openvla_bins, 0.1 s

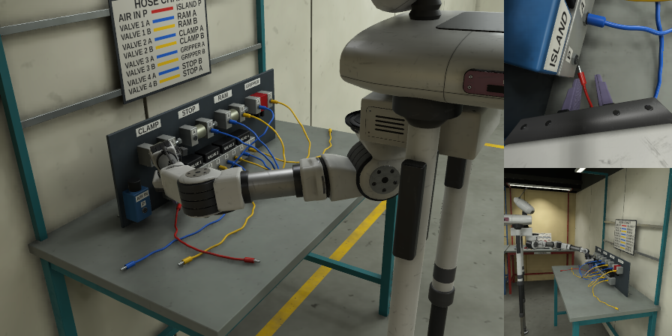R -216 95 1593, 10 59 80, 99 0 -13, 26. Base. Camera 769, -4 -91 -41

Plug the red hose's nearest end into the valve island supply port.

126 133 132 128 123 127 60 128 128 128
